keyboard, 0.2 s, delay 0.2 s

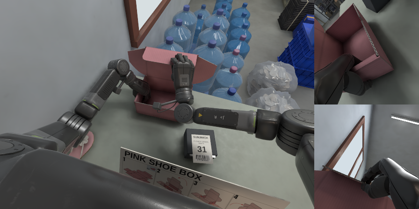R 66 401 474, -14 26 96, 7 -96 27, 0, tips 15 39 124, 21 52 125, 5 55 125, -13 56 123, -28 54 110. L -86 647 463, -11 99 4, -98 -12 14, 5, tips 16 -37 123, 21 -56 124, 4 -59 124, -12 -61 121, -29 -60 109. Base. Head 17 56. Camera 667, 0 83 55, 100 0 0

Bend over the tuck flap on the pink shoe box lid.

R> d1 L> x5
